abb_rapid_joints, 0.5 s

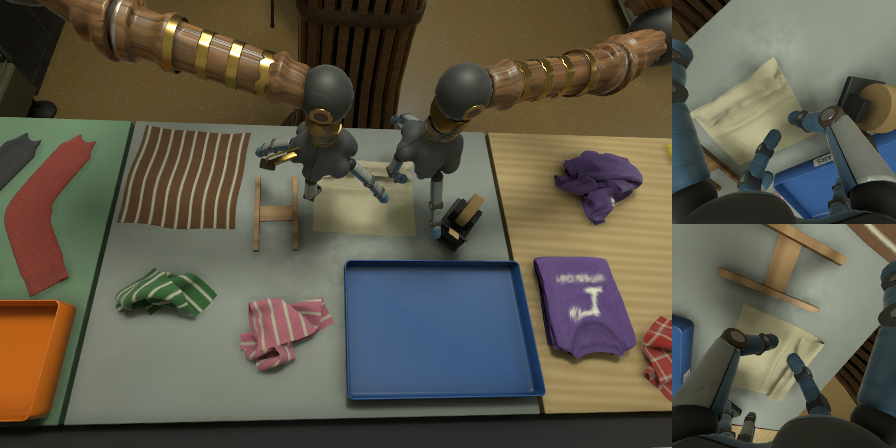R joints 43 71 -115 116 65 -78 -80, 499 -108 102, -7 1 -100, -93 35 6, 24, tips 0 -25 178, 143 0 159, 0 19 179, -144 0 159. L joints 49 54 -106 118 54 -95 -3, 489 98 106, -6 0 -100, -25 97 1, 22, tips 0 22 179, 139 0 161, 0 -20 179, -144 0 159. Torso joints 478. Base. Camera 890 -125 800, -37 7 -93, 1 100 7
T_ROB_R: MoveAbsJ [42.9,70.8,-114.7,115.9,65.1,-78.2,-79.6], vmax, fine, tool0;
T_ROB_R: g_MoveTo 24.4;
T_ROB_R: Set_thumb [0.0,-24.6,178.4];
T_ROB_R: Set_index [143.5,0.0,158.6];
T_ROB_R: Set_middle [0.1,19.4,178.6];
T_ROB_R: Set_ring [-143.5,-0.2,158.5];
T_ROB_L: MoveAbsJ [48.8,54.4,-106.0,117.7,54.5,-95.0,-2.9], vmax, fine, tool0;
T_ROB_L: g_MoveTo 22.4;
T_ROB_L: Set_thumb [0.0,22.2,178.6];
T_ROB_L: Set_index [139.3,-0.1,160.9];
T_ROB_L: Set_middle [-0.3,-19.8,179.0];
T_ROB_L: Set_ring [-144.5,-0.2,159.0];
Set_torso [478.4];
Set_base [0.0,0.0,0.0];

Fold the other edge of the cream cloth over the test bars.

T_ROB_R: MoveAbsJ [43.0,68.2,-112.0,113.1,64.4,-80.4,-63.3], vmax, fine, tool0;
T_ROB_R: g_MoveTo 24.2;
T_ROB_R: Set_index [143.3,0.0,158.7];
T_ROB_R: Set_middle [0.1,18.6,178.9];
T_ROB_R: Set_ring [-143.1,-0.2,158.9];
T_ROB_L: MoveAbsJ [46.7,54.1,-103.7,114.2,54.9,-94.7,-2.7], vmax, fine, tool0;
T_ROB_L: g_MoveTo 22.7;
T_ROB_L: Set_thumb [0.0,22.4,178.6];
T_ROB_L: Set_index [139.8,-0.1,160.4];
T_ROB_L: Set_middle [-0.3,-19.5,178.6];
T_ROB_L: Set_ring [-146.6,-0.3,156.9];
Set_base [0.1,0.0,0.0];
